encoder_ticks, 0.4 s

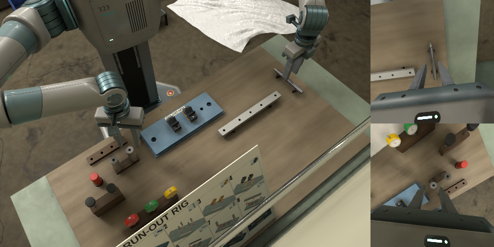R joints 110 37 -108 127 -85 79 -60, 487 -158 126, 7 -5 -100, -53 -85 0, 45. L joints 82 80 -82 115 89 -90 43, 474 496 79, 0 0 -100, -15 99 0, 38. Torso joints 632. Base. Camera 959 -162 977, -46 20 -87, 45 89 -4
3298,2470,820,3494,1081,2941,1361,45,2984,2962,1110,3351,3058,1021,2537,38,632,0,0,2048

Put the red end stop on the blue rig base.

3289,2587,821,3475,1085,2961,1022,45,2984,2962,1109,3351,3057,1020,2537,38,632,0,0,2048
